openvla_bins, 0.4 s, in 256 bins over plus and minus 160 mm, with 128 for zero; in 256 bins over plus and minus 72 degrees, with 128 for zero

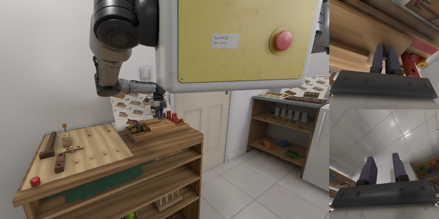R 450 -137 817, 2 96 26, -10 -26 96, 35. L -36 40 956, 2 96 26, 71 -20 68, 10. Base. Camera 367, -2 -97 -26

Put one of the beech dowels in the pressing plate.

128 128 128 128 128 128 95 128 131 129 128 128 128 0 128 128 128
